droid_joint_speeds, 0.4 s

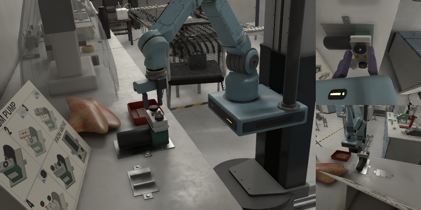R joints -27 31 5 92 -21 67 -86, 517 275 129, 0 0 -100, -98 -21 0, 40. Torso joints 399. Camera 754 1292 570, -21 -89 -40, -96 26 -8

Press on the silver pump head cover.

[0.09, 0.02, 0.10, 0.03, -0.06, -0.04, -0.46, 0.44, 0.001]
